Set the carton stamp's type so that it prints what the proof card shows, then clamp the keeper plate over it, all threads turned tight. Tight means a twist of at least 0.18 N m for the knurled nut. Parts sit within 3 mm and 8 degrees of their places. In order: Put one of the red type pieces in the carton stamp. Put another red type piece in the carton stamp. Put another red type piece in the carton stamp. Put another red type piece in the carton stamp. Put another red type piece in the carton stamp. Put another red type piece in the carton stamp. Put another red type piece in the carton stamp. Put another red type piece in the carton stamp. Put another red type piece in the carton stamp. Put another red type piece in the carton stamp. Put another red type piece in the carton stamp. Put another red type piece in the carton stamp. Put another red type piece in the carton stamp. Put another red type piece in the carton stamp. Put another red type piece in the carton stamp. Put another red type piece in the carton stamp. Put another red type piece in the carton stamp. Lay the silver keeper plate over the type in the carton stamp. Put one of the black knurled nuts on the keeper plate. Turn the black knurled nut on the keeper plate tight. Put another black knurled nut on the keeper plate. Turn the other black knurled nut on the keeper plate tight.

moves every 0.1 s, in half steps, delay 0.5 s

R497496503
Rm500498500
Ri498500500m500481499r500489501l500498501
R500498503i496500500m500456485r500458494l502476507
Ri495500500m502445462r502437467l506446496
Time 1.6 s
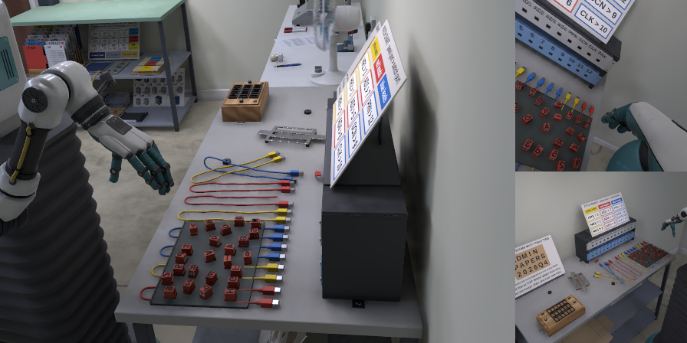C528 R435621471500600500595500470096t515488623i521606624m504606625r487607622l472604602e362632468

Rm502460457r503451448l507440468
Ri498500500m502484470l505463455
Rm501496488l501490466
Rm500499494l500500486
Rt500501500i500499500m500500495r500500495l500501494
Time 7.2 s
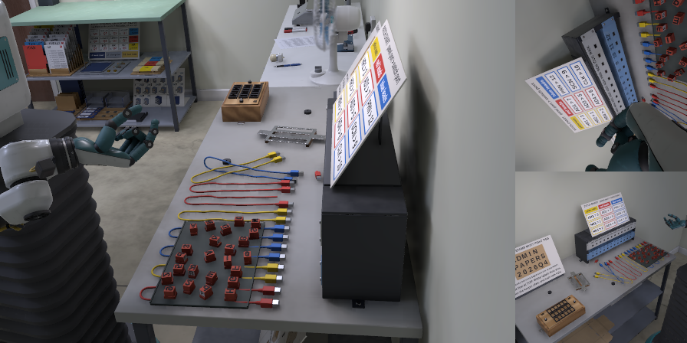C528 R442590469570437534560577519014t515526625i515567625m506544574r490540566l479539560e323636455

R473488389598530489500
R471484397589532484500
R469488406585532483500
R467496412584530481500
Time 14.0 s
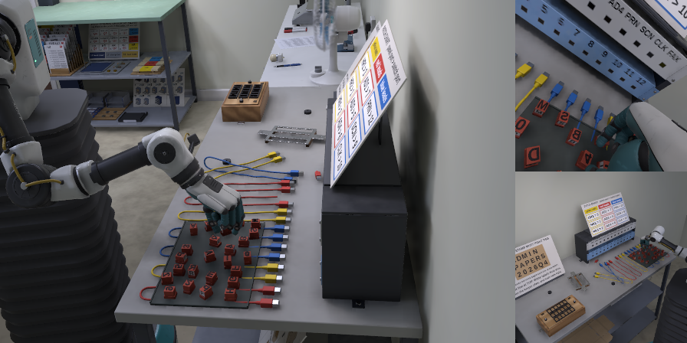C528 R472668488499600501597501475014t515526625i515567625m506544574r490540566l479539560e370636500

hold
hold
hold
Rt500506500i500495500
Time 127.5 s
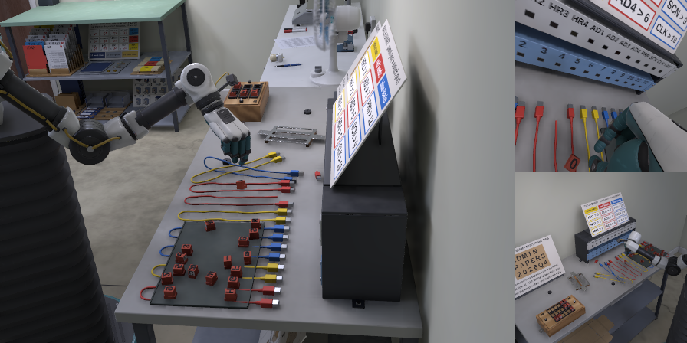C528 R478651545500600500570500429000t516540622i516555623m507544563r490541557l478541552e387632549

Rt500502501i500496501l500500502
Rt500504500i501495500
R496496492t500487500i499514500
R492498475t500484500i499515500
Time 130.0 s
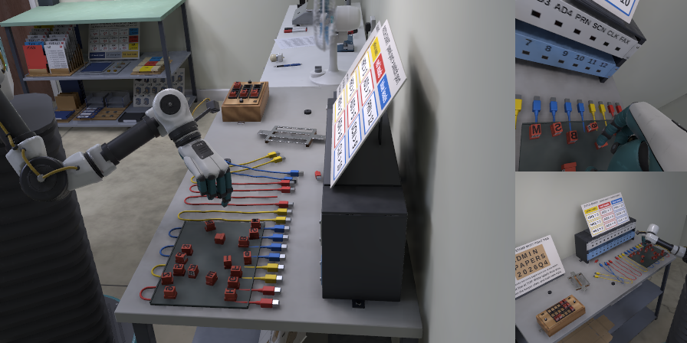C528 R468651499500600500570500428017t515524625i515569625m506544574r490540566l479539560e377632501

R497496500504510495500t500504499i500498499
R494496500509524489500t501509498i501493498m500500497r500501498l500501498
R490496499515544479500t500503500i500499500m500500499r500501500l500501500
R486498498520560470500t500504499i500497500m500500498r500500499l500500499
R484500500519570461500t500505499i500496499m500500497r500500497l500500497
R483500501515574458500t500497501i499502501m500500502r500500501l500500501
R483500504510574457500m500500502
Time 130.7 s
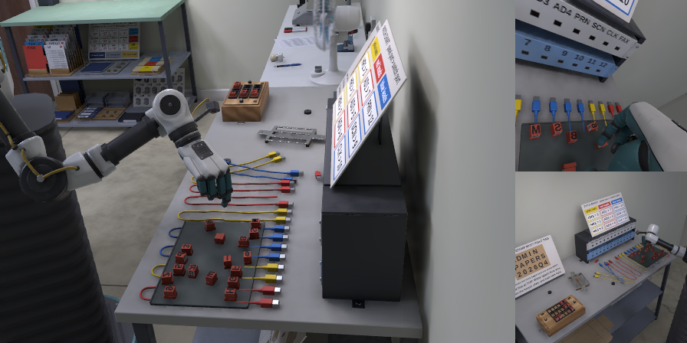C528 R468651499501600501568500427016t515525624i516568625m506544574r490540566l479539560e376632500

R485500506505570457500l500500502
R491500505501554467500m500500501
R493498505500536479500
R496498502498518490500
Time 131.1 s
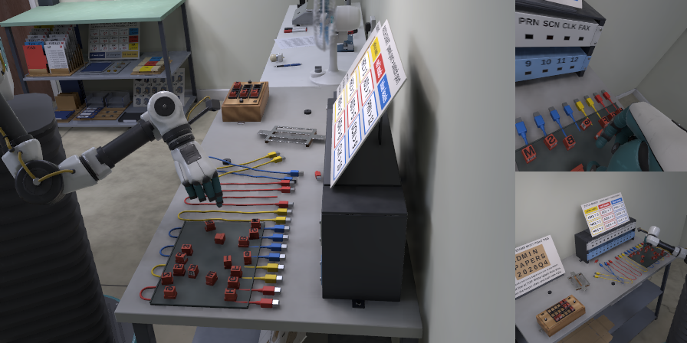C528 R466651499523597508536499407007t515532623i516563624m506544571r490540564l479539558e373635501

hold
hold
hold
hold
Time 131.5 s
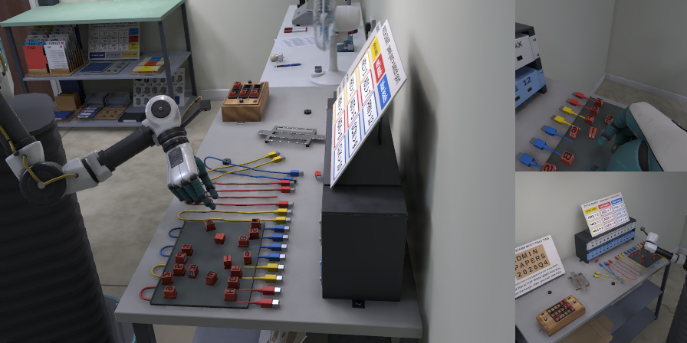C528 R465651499551586495490500401013t515527625i515567626m506544573r490540566l478539559e370640511

hold
R499496504
hold
hold
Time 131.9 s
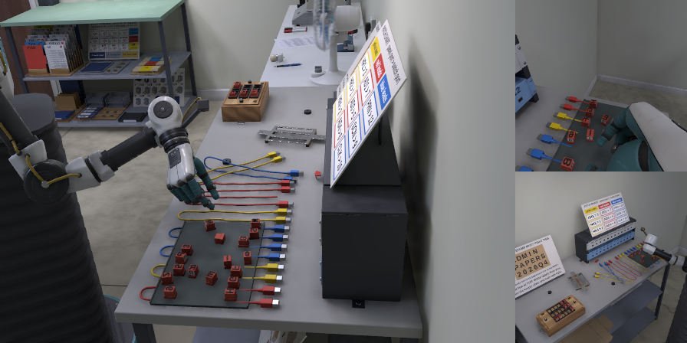C528 R465651499554584490482500402014t515527625i515567626m506543574r490540566l478539559e371641514

hold
R499514502
R499534502
R497560503497500500500
R497576503
R497576503497502500500
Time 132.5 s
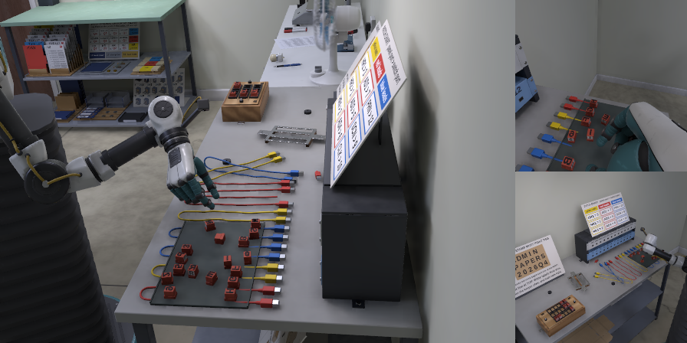C528 R465651499554584490482500402014t515527625i515567626m506543574r490540566l478539559e371641514

R499564502497502500500
R499544502
R497532500
R497520500
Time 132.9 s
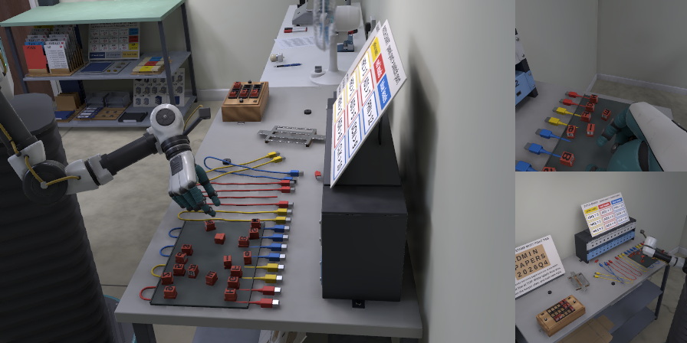C528 R465658499554584490482500402014t515527625i515567626m506543574r490540566l478539559e369642515

R497514500
R499506502
hold
hold
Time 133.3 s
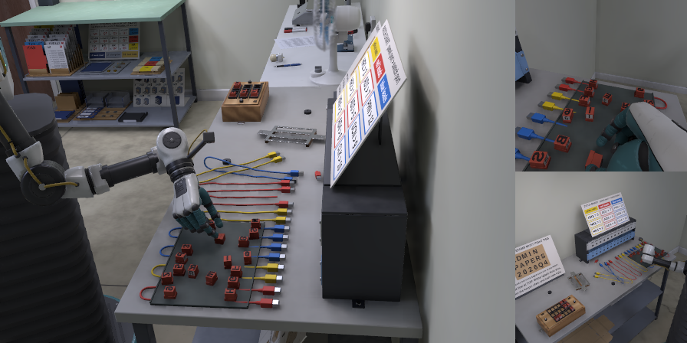C528 R465672500553584488481498402014t515527625i515567626m506543574r490540566l478539559e366644518

hold
Rt500506500i500494500
hold
Rt500506500i501493500
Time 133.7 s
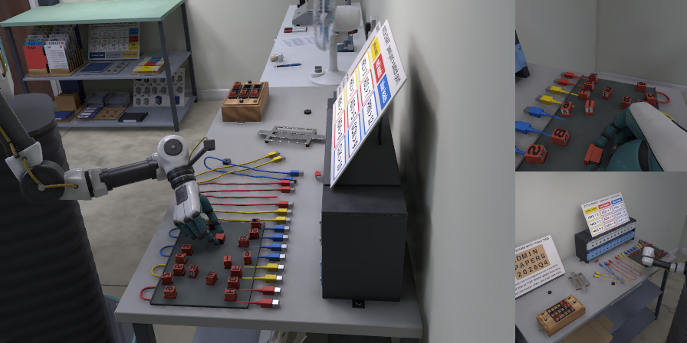C528 R465675499553584488481498402014t515527625i515567626m506543574r490540566l478539559e365644519

Rt500501499i500497499
Rt500506498i501493498m500500499r500500499
Rt500510497i501490497m500500497r500500497l501500497
R499494502t501510497
R499486502m500500497r500500497
R499474502m500500497r500500497l501500498
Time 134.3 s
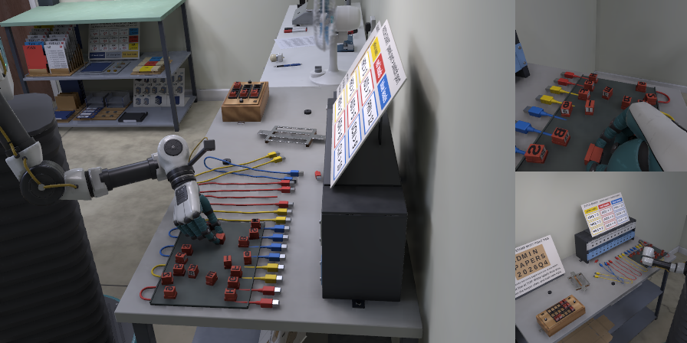C528 R465675499553584488481498402007t515531625i515563626m506543574r490540566l478539559e365644519

R499464502t501509498m500500497l501500498
R499462502m500500497r500500497l500500498
R499470502m500500497l500500498
R497480503m500500497r499500497l500500498
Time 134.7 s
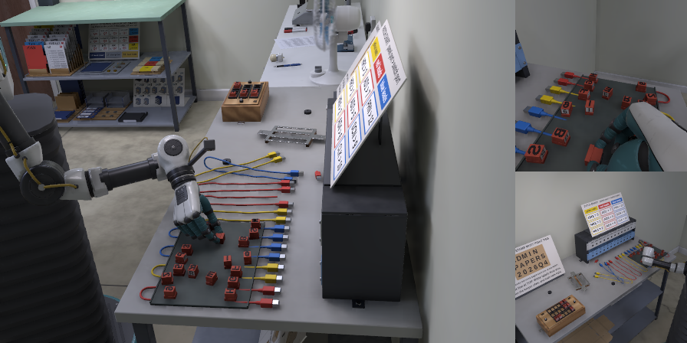C528 R465675499553584488481498402006t515532624i515561626m506544572r490540563l479539557e365644519

hold
R499494502m500500497r500501498l500501498
hold
hold
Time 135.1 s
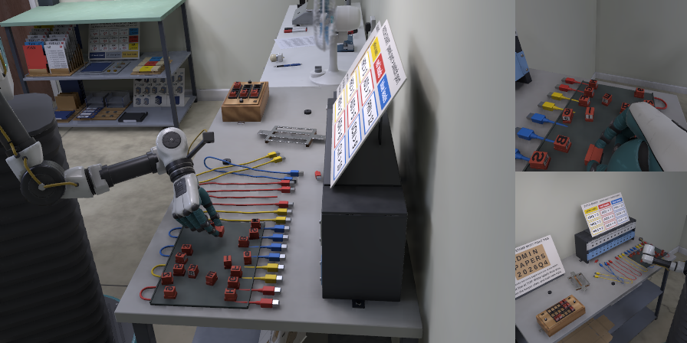C528 R465670499553584488481498402006t515532624i515562626m506544568r491540560l479539555e366644518

R499470502500498500500m500501499r499501499l500501499
R499442502500496503500
R502418501501486511500
R503414500502472525500r500502499l500501500
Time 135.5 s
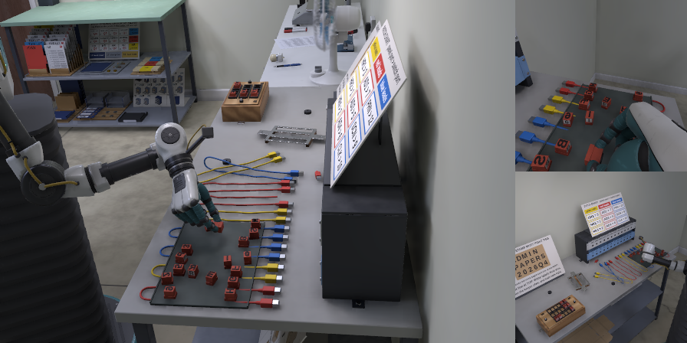C528 R465668500553584488481498402006t515532624i515562626m506544565r490540557l479540552e366643518

R506436500501454540500
R508468499497442550500
R509490502492436556500
R510494503486434557500
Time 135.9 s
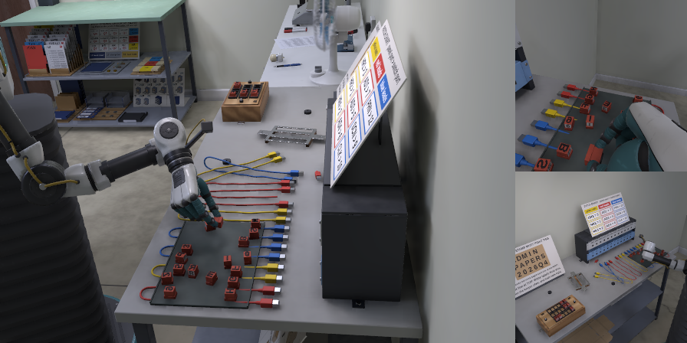C528 R465662500553584489482498402006t515532624i515562626m506545563r490542556l478541551e367643517

R509496508478432554500
R508496509473432551500
R507498511466432547500
R504498511461434543500
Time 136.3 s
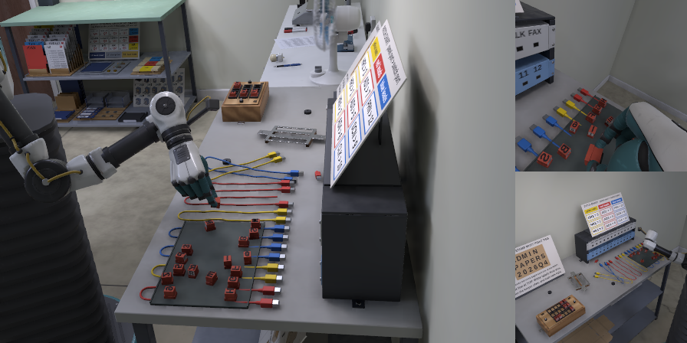C528 R465651500527596502517497402007t515532624i515562626m506545563r490543555l478542551e376636509

R503500513455434538500
R500500513452434533500
R498502512450436526500
R497502510452440520500
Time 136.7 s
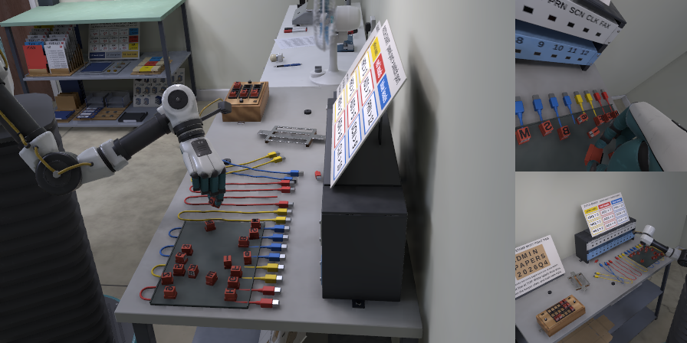C528 R466651500494600494556498417007t515532624i515562626m506545563r490543555l478542551e381634512

R494500508463454513500
R495498506475468505500
R497498503487484503500
hold
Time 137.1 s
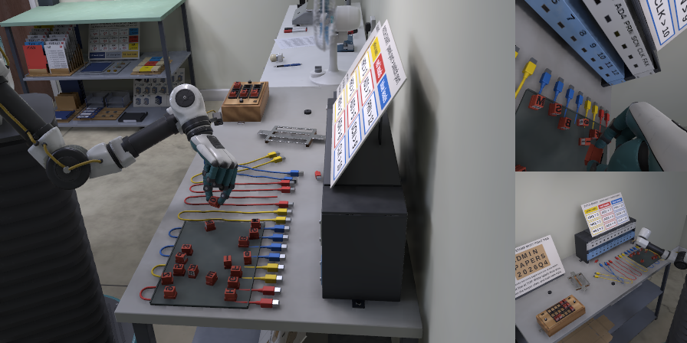C528 R467651501478588458588499452007t515532624i515562626m506545563r490543555l478542551e382635520

hold
hold
R496516502
R496538502
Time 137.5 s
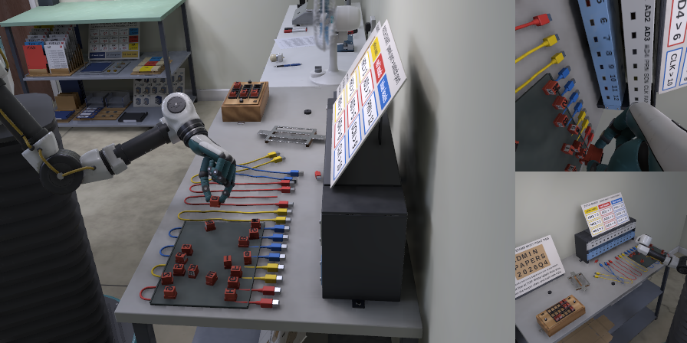C528 R467651502488571431599500484007t515532624i515562626m506545563r490543555l478542551e375640523

R495568503
R497582503
R496578505
R497560503
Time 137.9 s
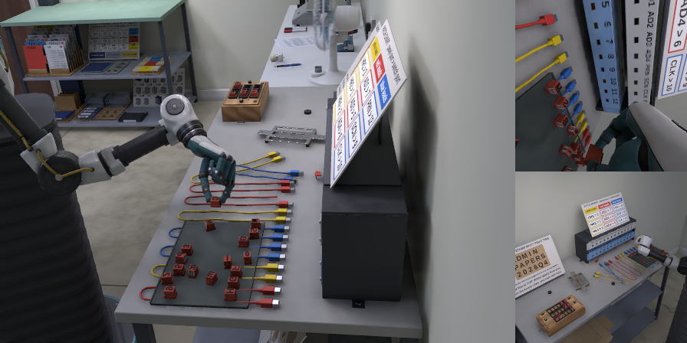C528 R467651502490570429599500486007t515532624i515562626m506545563r490543555l478542551e375641523

R497538503
R497522503
R499512502
R497506500
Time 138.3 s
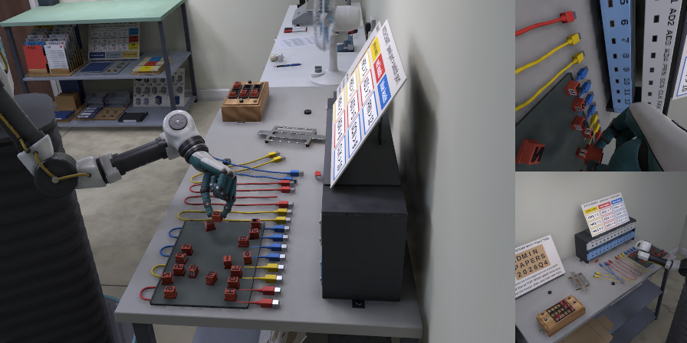C528 R467663502489570429599501486007t515532624i515562626m506545563r490543555l478542551e372642524

R497502500
hold
R499496502
hold
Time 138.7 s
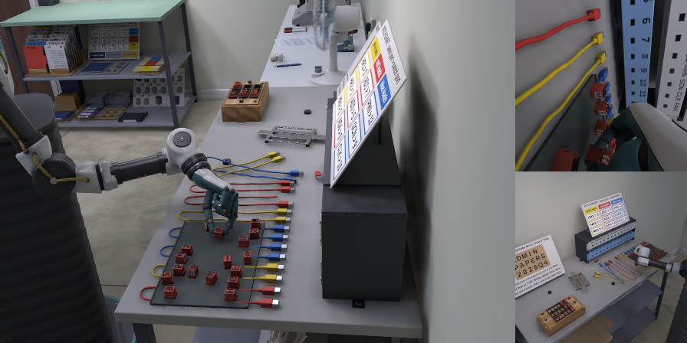C528 R467674502489570429599501486007t515532624i515562626m506545563r490543555l478542551e370643525

hold
Rt501505499i501496499
Rt500499500i500499500
Rt500498500i500502500
